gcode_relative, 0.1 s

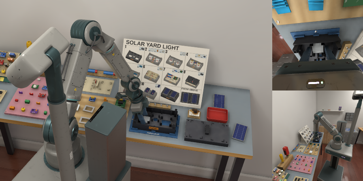R -92 -424 22, -30 -9 -95, 31 -95 -1, 49. Base. Camera -643 791 1453, 32 -65 -69, -88 -47 3

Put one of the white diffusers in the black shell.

G91 G1 X2.0 Y0.8 Z5.4 A0.0 B0.0 C0.0 S54.4
